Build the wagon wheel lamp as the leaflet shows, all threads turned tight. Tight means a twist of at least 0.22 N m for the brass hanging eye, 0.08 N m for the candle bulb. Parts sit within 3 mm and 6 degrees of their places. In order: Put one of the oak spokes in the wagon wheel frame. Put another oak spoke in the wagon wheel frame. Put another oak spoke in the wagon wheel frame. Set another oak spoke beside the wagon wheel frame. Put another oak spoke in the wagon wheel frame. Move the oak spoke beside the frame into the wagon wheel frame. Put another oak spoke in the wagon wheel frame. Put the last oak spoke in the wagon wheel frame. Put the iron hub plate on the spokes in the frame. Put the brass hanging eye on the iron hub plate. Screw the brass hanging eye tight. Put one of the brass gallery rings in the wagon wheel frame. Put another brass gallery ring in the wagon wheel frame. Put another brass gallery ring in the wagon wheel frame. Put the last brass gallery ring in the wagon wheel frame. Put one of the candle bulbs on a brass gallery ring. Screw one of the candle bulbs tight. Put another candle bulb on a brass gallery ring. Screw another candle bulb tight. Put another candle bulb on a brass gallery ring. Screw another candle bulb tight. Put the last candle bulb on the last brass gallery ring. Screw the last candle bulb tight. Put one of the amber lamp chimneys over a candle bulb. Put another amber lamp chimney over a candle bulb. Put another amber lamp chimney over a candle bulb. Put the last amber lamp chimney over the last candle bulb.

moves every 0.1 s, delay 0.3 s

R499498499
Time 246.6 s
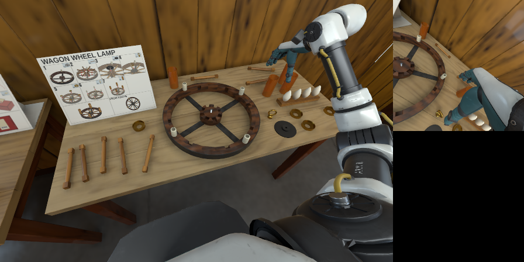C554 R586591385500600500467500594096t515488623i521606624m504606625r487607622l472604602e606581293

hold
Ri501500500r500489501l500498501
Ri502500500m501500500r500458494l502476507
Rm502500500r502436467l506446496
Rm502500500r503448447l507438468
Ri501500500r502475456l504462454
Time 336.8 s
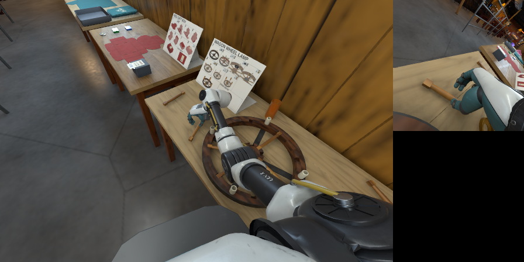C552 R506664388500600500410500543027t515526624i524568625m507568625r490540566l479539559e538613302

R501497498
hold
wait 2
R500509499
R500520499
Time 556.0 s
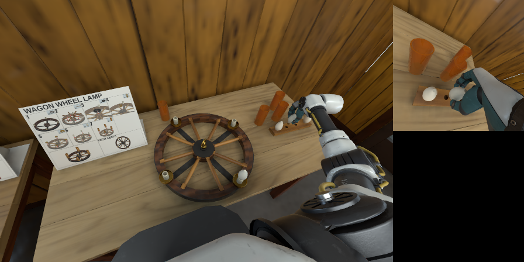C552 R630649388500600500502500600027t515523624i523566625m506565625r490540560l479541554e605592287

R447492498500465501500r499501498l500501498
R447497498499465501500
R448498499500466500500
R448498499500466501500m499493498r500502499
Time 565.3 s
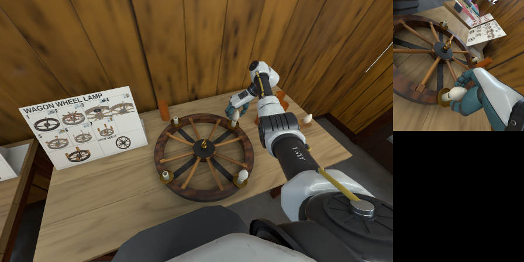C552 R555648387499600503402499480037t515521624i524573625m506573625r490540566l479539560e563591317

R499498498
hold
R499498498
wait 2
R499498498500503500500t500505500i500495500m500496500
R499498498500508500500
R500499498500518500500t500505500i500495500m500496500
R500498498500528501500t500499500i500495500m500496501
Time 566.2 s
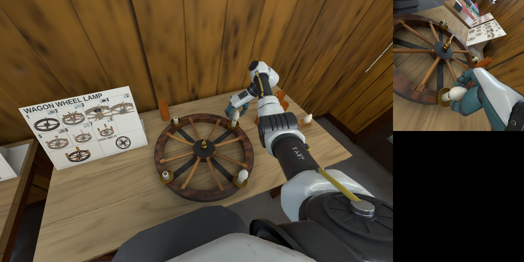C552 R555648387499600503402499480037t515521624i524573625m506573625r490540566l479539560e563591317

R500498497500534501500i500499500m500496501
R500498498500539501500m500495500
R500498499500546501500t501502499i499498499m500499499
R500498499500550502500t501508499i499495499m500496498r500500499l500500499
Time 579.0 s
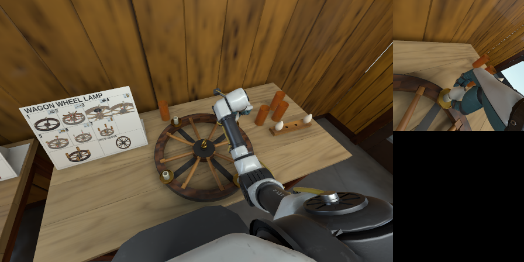C552 R556649387498600504575499566026t514524624i524566625m507565625r490541558l479540552e546621293

R499498499498552501500m499495498r499501499l500501499
R499497499499537500500
R499497499499518500500
hold
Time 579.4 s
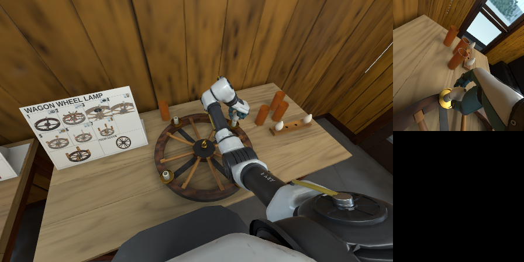C552 R557649387498600504600501505026t514524624i524565625m506564625r490541557l479541552e538612304

hold
R500497499499497500500t505515497i499493498m500496499r500501500
R500497499499491500500t502507499i500497499m500498499
R500497500500475500500t499500500i500501500m500501500r500499500
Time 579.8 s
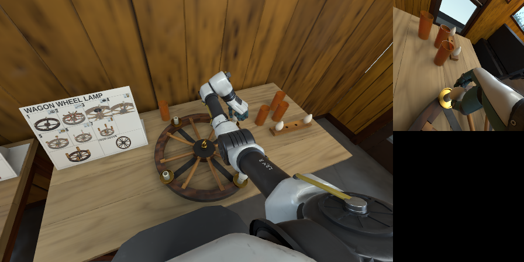C552 R557649387499600504596502472026t514524624i523566625m506565625r490542556l478542551e535603311

R500498500500459499500t499498500i500503500m500503500r500499500
R500498500500449498500t500496500i500504500m500504500
R499498499501445498500t500496500i500505500m500504500
R499497499501442498500i500503500
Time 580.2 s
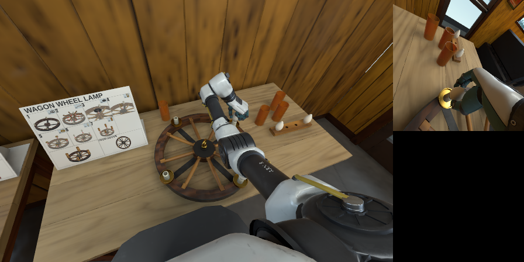C552 R557649387499600503600502494028t514523625i524567625m505566625r490542556l478542551e538611304

R499497499501442498500t500499500i500503500m500503500r500500501l500499501
R499497499501443498500t501501500r500498503
R498498500501442499500t501502500r500499506l500499504
R498498500500442499500m501501501r500499504l501498505
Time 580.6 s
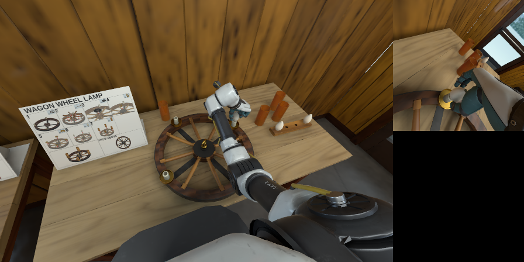C552 R557649387499600503582499557037t514519625i524571625m506570625r490542556l478542551e545621293

R498498500500442499500r500500503l501499506
R498498499501444499500r500500502l500500503
R498498499501446500500r500500502l500500503
R498498499500448500500r500500502
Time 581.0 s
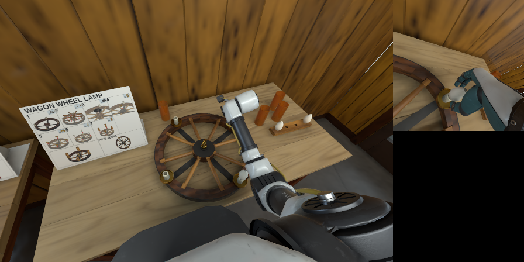C552 R556649387500600503508497600037t514520625i524573625m506572625r490540561l478539555e568622285

R498497499500449499500r500500502
R499497499500450499500r500500502
R499497500500449499500r500500502
R499497500500450500500
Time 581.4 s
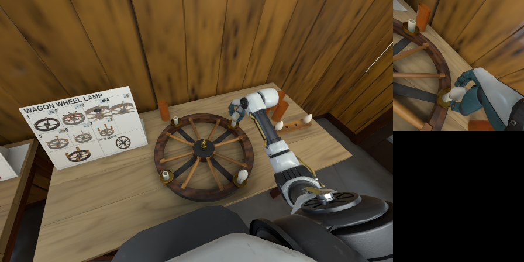C552 R555649387500600503438498579037t514521625i524573625m507572626r490540564l478539559e579614291

R498497499500457500500
R498497498500465499500
R499498497500470499500
R499497497500474499500
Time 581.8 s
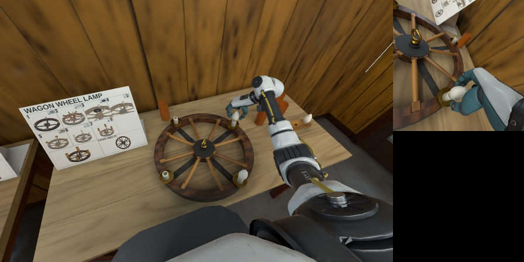C552 R556649387499600503402499522037t514521625i524573625m507572626r490540566l478539559e572603306

R499497497500483499500
hold
hold
hold
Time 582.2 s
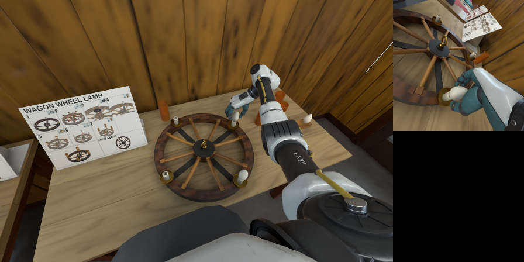C552 R555649387499600503401499483037t514521625i524573625m507572626r490540566l478539559e563592317

Rt501502500i500499500m500498500
R499498498500503500500t501506500i500495500m500494500
R499498498500508500500
R500498499501518500500t500501500i500495500m500494500
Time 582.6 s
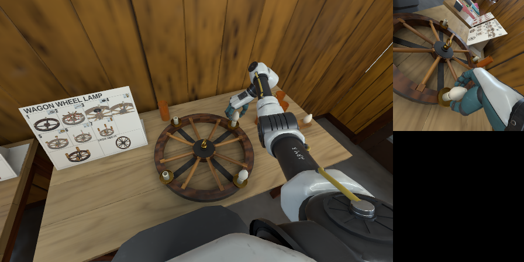C552 R555649387499600503402500480037t514521625i524573625m507572626r490540566l478539559e563591317

R500498498501527501500i500495500m500494500
R500498498500533502500i500499500m500497500
R500498498500538502500t501508498i500497499m500498498
R500499499500544501500t501514497i499496498m499495497r500500497l501500498
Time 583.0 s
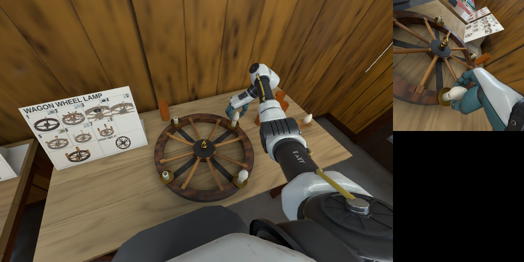C552 R556649387500600503400500491029t515523625i524569626m507567626r490540566l478539559e566596313

R500498499500548501500t502518496i499493498m499493497
R499498499500550502500t502516496r500500497l501501497
R499498499500550502500r500500497
R499498500500551502500t502514496m500492497r500500497l501500498
